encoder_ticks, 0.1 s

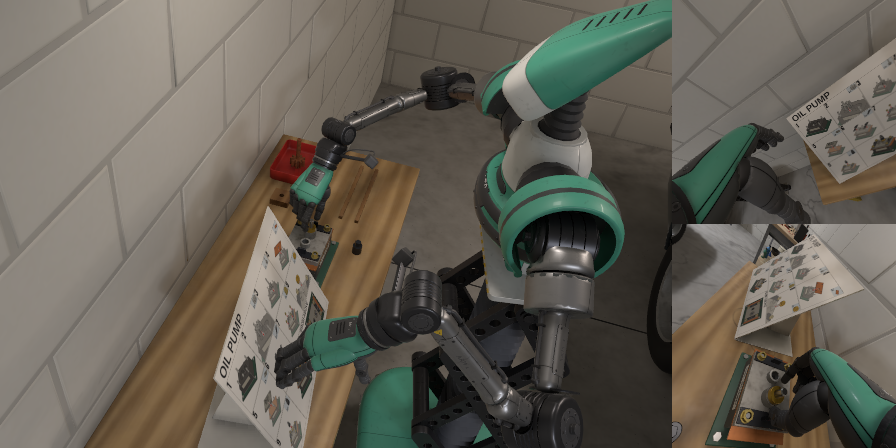R joints 49 54 -63 107 77 -53 -20, 442 -111 112, 1 1 -100, 43 90 2, 22, tips 15 21 124, 15 73 125, 7 43 74, -10 40 66, -21 39 59. L joints 2 56 41 118 66 -101 4, 373 465 342, 0 0 -100, -100 0 0, 96, tips 15 12 123, 21 -106 124, 4 -106 125, -13 -107 122, -28 -104 102. Torso joints 371. Base. Camera 390 1023 1132, 0 -74 -67, -99 -9 11
2607,2657,1331,3271,2923,1448,1817,22,15,21,124,15,73,125,7,43,74,-10,40,66,-21,39,59,2066,2690,2515,3387,2799,897,2091,96,15,12,123,21,-106,124,4,-106,125,-13,-107,122,-28,-104,102,371,0,0,2048

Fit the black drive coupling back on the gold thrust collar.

2621,2666,1343,3289,2933,1427,1831,20,15,23,124,15,71,125,7,44,74,-10,40,65,-21,39,59,2066,2690,2515,3387,2799,897,2091,96,15,12,123,21,-106,124,4,-106,125,-13,-107,122,-28,-104,102,371,0,0,2048
